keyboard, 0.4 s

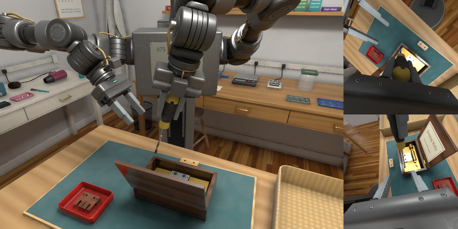R -109 284 537, 63 73 -27, -38 -1 -92, 55. L -11 245 476, -26 95 15, 97 25 5, 32. Camera 488, 0 47 88, 100 1 0

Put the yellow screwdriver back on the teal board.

R> a4 r11 w7 l1 L> a29 f22 w22 i23 q37 j5 x31
